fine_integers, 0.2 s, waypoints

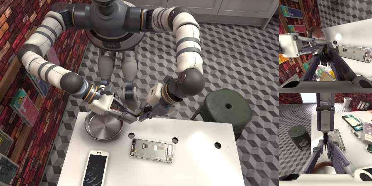R 538 150 111, 15 83 -53, 99 -16 2, 11. L 543 185 150, -7 -53 -85, 15 83 -53, 11. Camera 891 196 745, -59 -3 -81, -8 100 2
53773,14990,11075,-17591,-15124,-9899,1061,54251,18522,15015,-2549,-29872,8643,1060

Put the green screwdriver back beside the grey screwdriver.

53700,14980,11121,-17553,-15161,-9917,0,54350,18528,15017,-2538,-29889,8635,3005
